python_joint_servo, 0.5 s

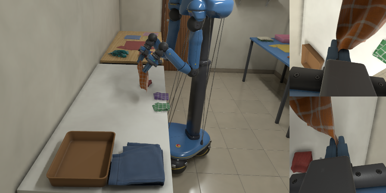R joints -37 5 132 -12 -106 -62, 445 2 289, 53 14 -84, 85 0 53, 6. L joints -1 -9 145 -1 -98 -89, 443 211 289, 62 0 -78, -78 -1 -62, 6. Torso joints 762. Base. Camera 824 1898 950, -20 -87 -45, -98 21 2
right.servo_j([-0.646, 0.085, 2.312, -0.218, -1.849, -1.086])
right.gripper.move(0.006)
left.servo_j([-0.026, -0.163, 2.532, -0.019, -1.702, -1.547])
left.gripper.move(0.006)
torso.move(0.762)
base.move(0.000, 0.000, 0.000)

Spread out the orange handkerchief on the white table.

right.servo_j([-0.647, 0.086, 2.307, -0.217, -1.847, -1.085])
right.gripper.move(0.000)
left.servo_j([-0.028, -0.160, 2.530, -0.022, -1.703, -1.545])
left.gripper.move(0.004)
